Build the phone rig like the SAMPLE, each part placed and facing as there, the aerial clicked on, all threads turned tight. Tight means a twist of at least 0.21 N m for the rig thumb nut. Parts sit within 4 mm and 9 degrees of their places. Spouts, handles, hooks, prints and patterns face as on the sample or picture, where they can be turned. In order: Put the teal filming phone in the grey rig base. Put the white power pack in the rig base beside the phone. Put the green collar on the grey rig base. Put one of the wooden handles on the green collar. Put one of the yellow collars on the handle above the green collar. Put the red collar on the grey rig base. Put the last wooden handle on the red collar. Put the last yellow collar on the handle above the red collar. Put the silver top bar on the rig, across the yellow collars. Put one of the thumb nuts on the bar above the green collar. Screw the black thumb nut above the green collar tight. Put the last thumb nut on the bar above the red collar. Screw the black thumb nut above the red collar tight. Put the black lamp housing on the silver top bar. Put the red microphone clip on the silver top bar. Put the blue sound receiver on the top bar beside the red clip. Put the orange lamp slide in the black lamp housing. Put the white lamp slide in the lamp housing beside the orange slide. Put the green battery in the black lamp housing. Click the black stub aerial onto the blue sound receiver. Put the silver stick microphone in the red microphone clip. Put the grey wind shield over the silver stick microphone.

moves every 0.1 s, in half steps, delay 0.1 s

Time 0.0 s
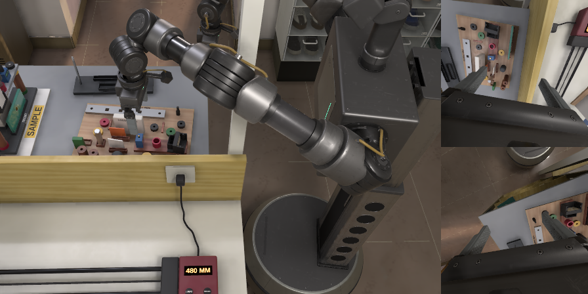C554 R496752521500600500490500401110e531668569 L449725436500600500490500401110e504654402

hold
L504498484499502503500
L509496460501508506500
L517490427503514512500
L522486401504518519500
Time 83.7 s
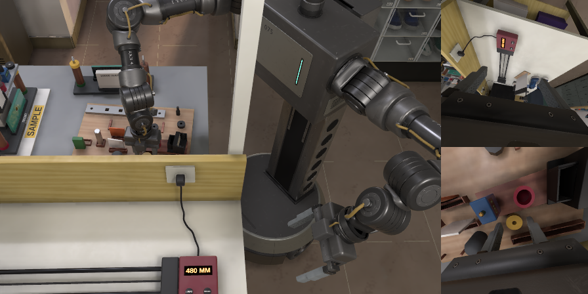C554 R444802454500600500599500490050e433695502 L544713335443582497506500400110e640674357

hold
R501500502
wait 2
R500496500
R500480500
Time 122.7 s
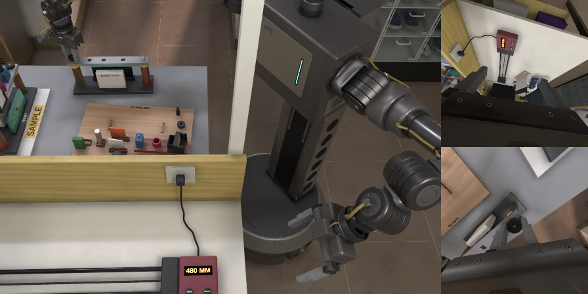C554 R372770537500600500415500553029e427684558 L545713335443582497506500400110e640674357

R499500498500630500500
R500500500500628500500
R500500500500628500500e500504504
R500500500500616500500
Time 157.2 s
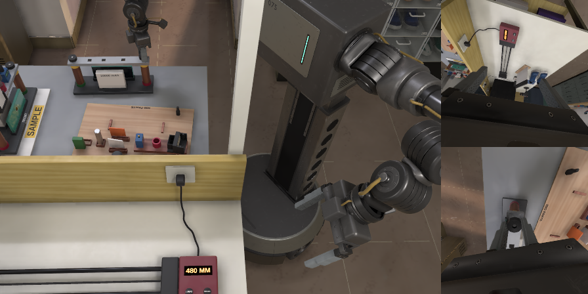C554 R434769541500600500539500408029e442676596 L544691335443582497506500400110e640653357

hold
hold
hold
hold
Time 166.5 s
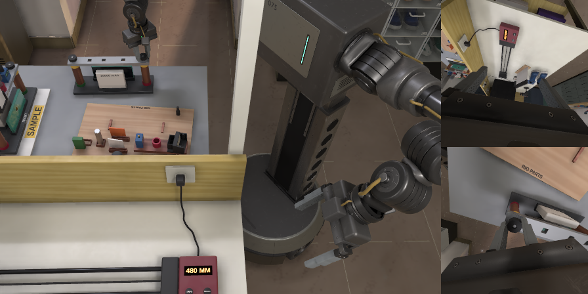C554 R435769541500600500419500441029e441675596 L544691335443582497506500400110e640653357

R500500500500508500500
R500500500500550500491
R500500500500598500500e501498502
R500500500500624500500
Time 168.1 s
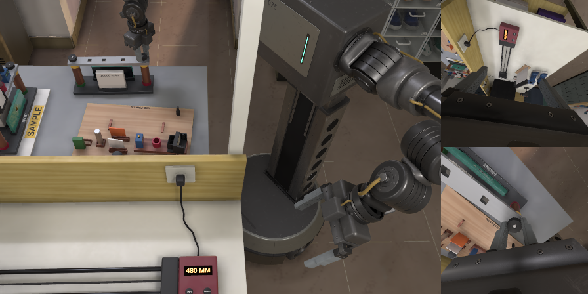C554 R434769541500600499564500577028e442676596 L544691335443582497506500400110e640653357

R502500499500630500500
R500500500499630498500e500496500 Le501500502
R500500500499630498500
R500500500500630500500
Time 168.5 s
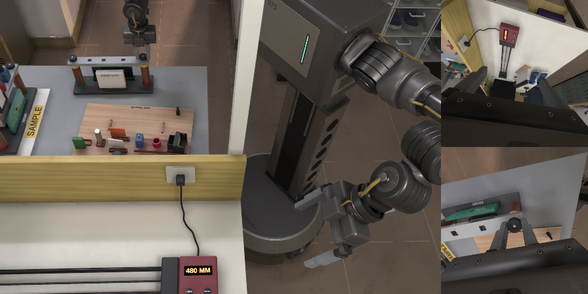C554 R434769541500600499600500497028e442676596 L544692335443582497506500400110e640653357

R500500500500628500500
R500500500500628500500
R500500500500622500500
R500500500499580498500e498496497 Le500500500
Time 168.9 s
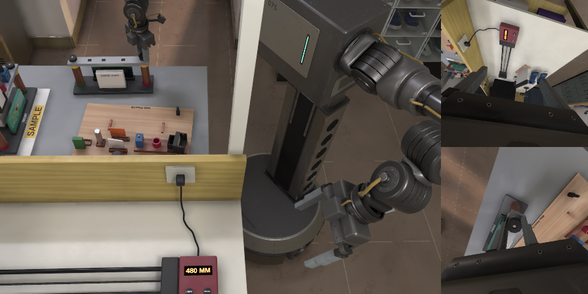C554 R435769541499600500561500420028e442676597 L544691335443582497506500400110e640653357

R500500500500534500500
R500500500500506500500
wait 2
R500500500500500500510
R500500500500500500508
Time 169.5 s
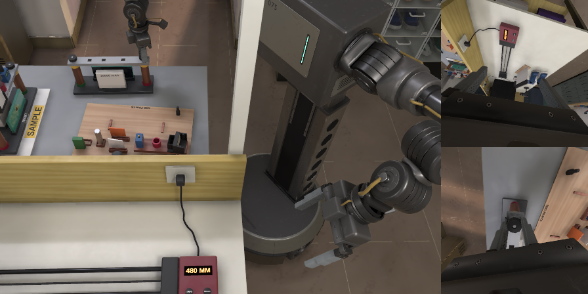C554 R435769541500600500539500408028e442676596 L544691335443582497506500400110e640653357

hold
hold
R500500500500472500500
R500500500500424500500
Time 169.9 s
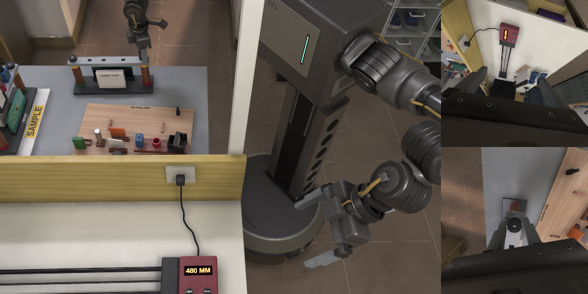C554 R435769541500600500539500408036e442676596 L544691335443582497506500400110e640653357

R500500500500388500500
R500500500500374500500
R500498500500370500500e500496500
R500500500500372500500
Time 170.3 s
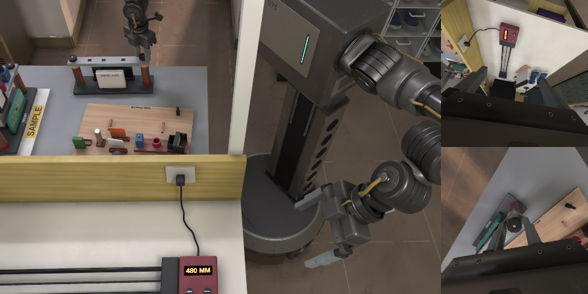C554 R434769541500600500588500452036e442676596 L544691335443582497506500400110e640653357

R500500500500372500500
R500500500500372500500
R500498500500372500500e499494498
R500500500500372500500
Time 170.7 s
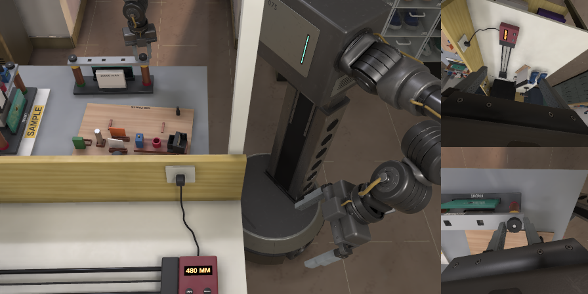C554 R435769541500600500592500538036e442676596 L544691335443582497506500400110e640653357

R500500500498370501500
R500500500498372501500
R501500502500372500500e499496498
R500500500500370500500
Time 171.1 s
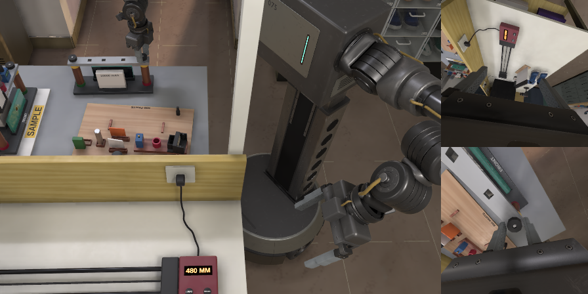C554 R435769541501600500528500596036e442676596 L544691335443582497506500400110e640653357

R500500500500370500500
R500500500500372500500
R500500500498372501500e501496497
R500500500498372501500
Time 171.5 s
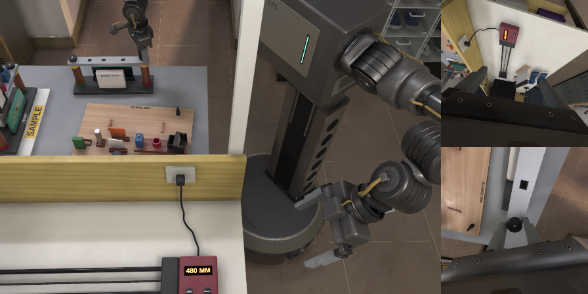C554 R435769541501600501442500581036e441676596 L544691335443582497506500400110e640653357

R498498501500372500500
R500500500500372500500
R500500500500372500500
R500500500500372500500e500496500
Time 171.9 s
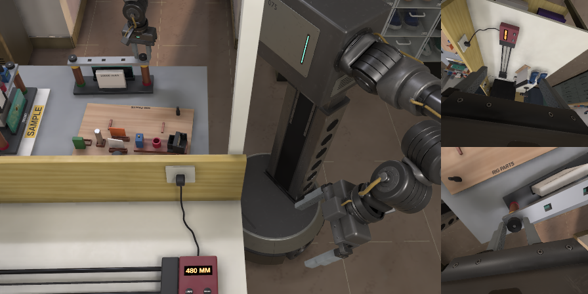C554 R434769541500600500400500505036e441675595 L545691335443582497506500400110e640653357

R501500502500398500487
R500500500500444500500
hold
R500500500500498500492
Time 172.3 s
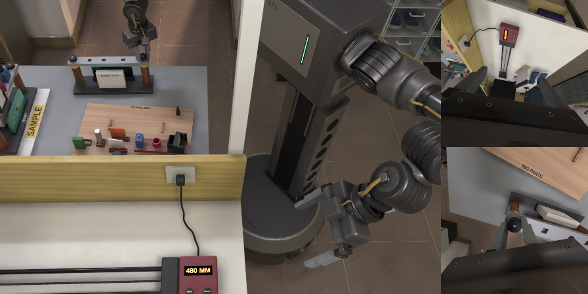C554 R434769541500600500419500441028e441675596 L544691335443582497506500400110e640653357

R500500500500528500500
R500500500500576500500
R500500500500612500504e500498500
R500500500500626500500
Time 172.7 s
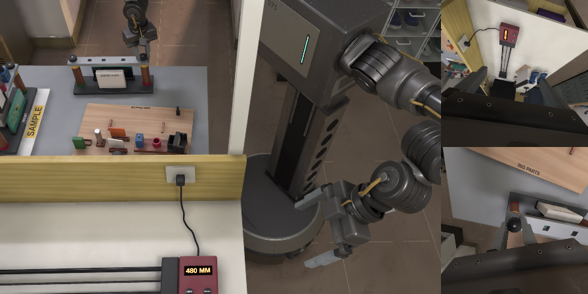C554 R434769541500600500409500459027e441675596 L544691335443582497506500400110e640653357

R500500500500630500500
R500500500500630500500
R500500500500628500500e502498499
R500500500500628500500
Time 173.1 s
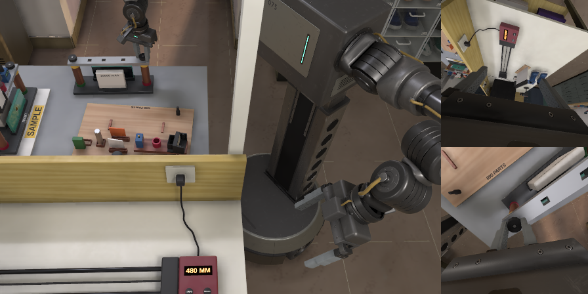C554 R434769541500600500411500546027e441676596 L544691335443582497506500400110e640653357

R500500500500630500500
R500500500500628500500
R500500500500628500500e501498502
R500500500500628500500
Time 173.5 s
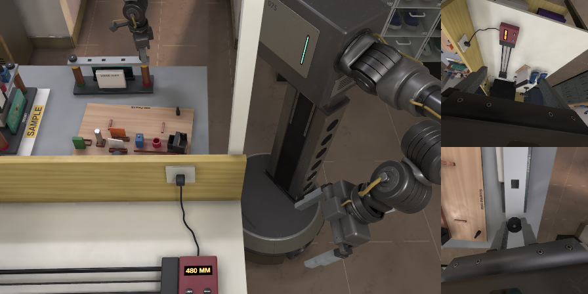C554 R435770541500600500480500598027e442676596 L544691335443582497506500400110e640653357

R500500500500630500500
R500500500500628500500
R500500500500628500500e502496499
R500500500500628500500
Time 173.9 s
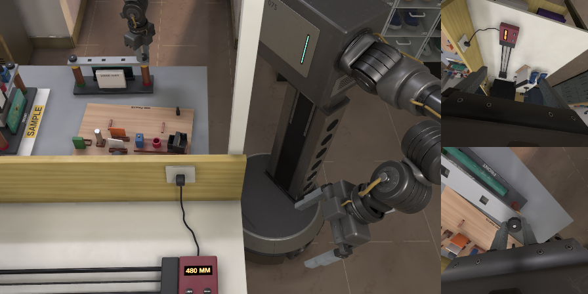C554 R434770541500600500564500577027e442676596 L544691335443582497506500400110e640653357

R500500500500628500500
R500500500500630500500
R500500500500630500500
R500500500500628500500e501496497
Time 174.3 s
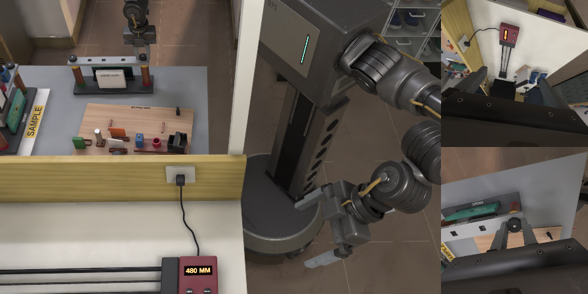C554 R434770541500600500600500497027e442676596 L544691335443582497506500400110e640653357

R500500500499628498500
R500500500499628498500
R500500500500604500500
R500500500500556500500
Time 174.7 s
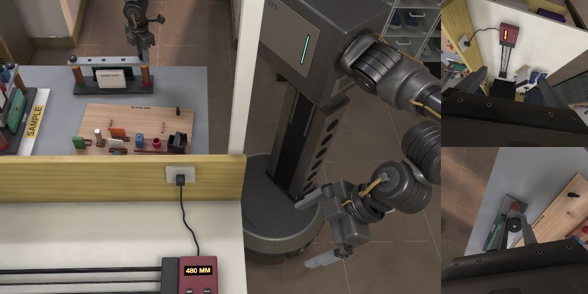C554 R434770541500600500560500420027e442676596 L545691335443582497506500400110e640653357

hold
hold
hold
R500500500500498500510
R500500500500500500509
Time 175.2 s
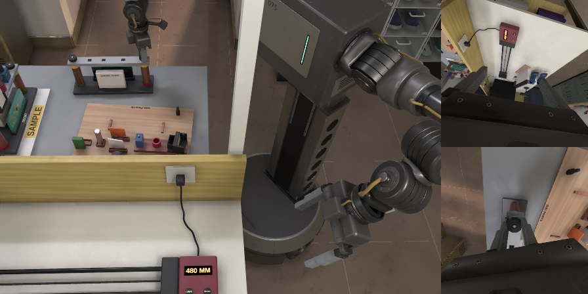C554 R434770541500600500539500408027e442676596 L544691335443582497506500400110e640653357

hold
hold
hold
hold
R500500500500472500500
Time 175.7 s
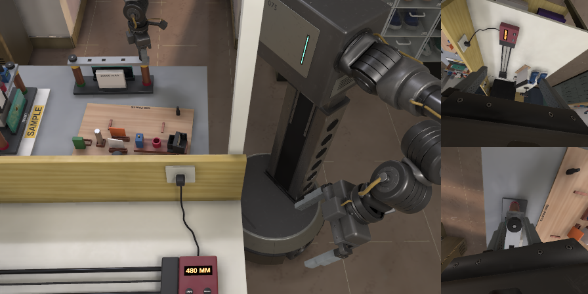C554 R434770541500600500539500408036e442677596 L544691335443582497506500400110e640653357

R500500500500424500500
R500500500500388500500e500494500
R500500500500374500500
R500498500500370500500
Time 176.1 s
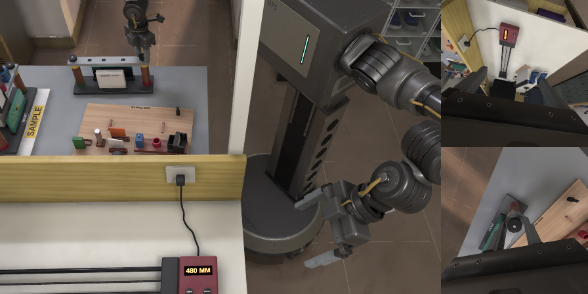C554 R434770541500600500581500442036e442676596 L544691335443582497506500400110e640653357

R500500500500370500500
R500500500500370500500e500496500
R501500502500370500500
R500498500500370500500
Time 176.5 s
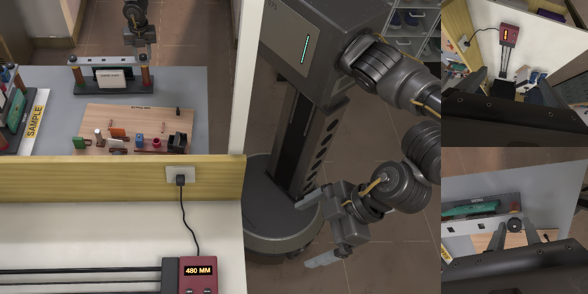C554 R434770541500600500596500527036e442676596 L544691335443582497506500400110e640653357

R500500500500370500500
R500500500500372500500e498496497
R500500500498372501500
R500500500498372501500
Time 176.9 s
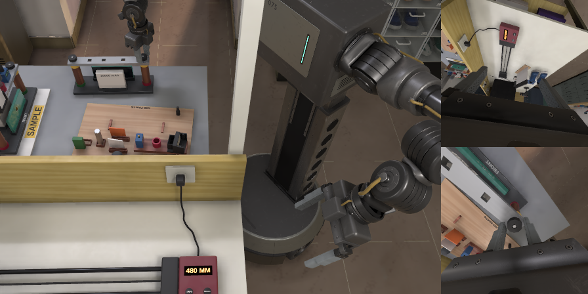C554 R434770541501600500538500593036e442676596 L544691335443582497506500400110e640653357

R501500502500372500500
R500500500500372500500e498494497
R500500500500370500500
R500500500498370501500
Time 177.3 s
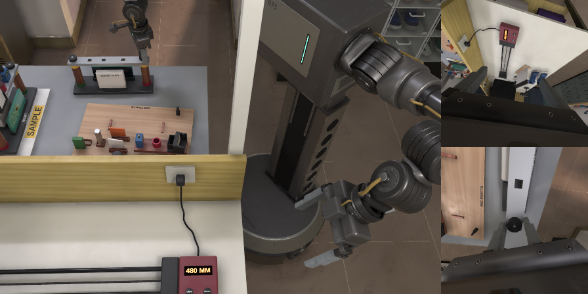C554 R435770541501600500451500587036e441676596 L544691335443582497506500400110e640653357

R500500500498372501500
R500500500500372500500e498494497
R501500502500372500500
R500498500500370500500
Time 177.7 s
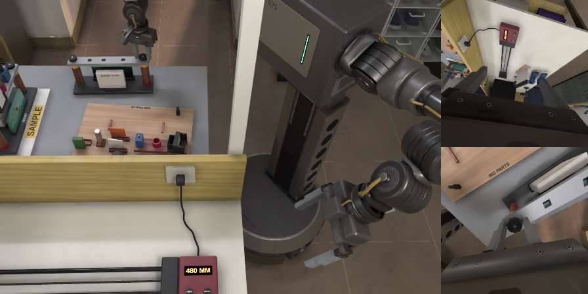C554 R435770541500600500401500516036e441675596 L545691335443582497506500400110e640653357

R500500500500372500500
R500500500500398500487
R500500500500446500500
R500500500500484500500
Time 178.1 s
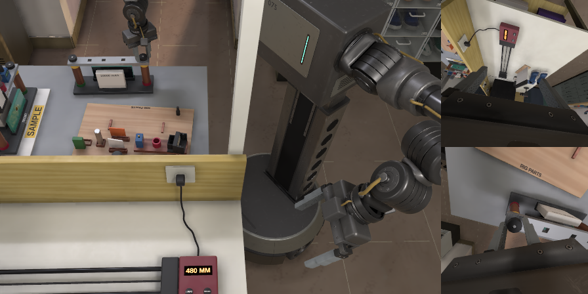C554 R435770541500600500418500442029e441675595 L544691335443582497506500400110e640653357

hold
R500500500500526500500
R500500500500574500500e501496502
R500500500500612500490
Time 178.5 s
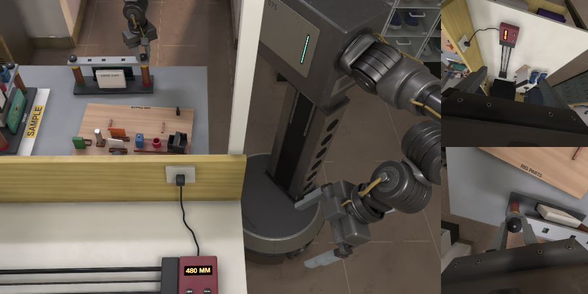C554 R435770541500600500413500450029e441676595 L544691335443582497506500400110e640653357

R500500500500626500500
R500500500500628500500e501498502
R500500500500630500500
R500500500500630500500
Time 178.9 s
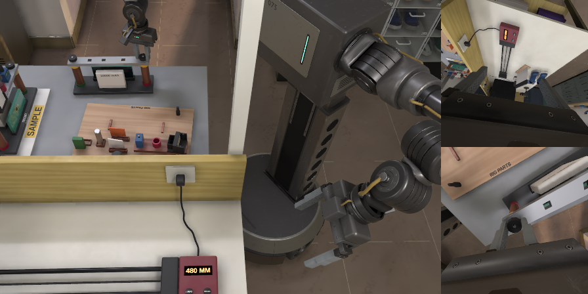C554 R434770541500600500406500535029e441675596 L544691335443582497506500400110e640653357

R500500500500628500500
R500500500500630500500e502500499
R500500500500628500500
R500500500500630500500
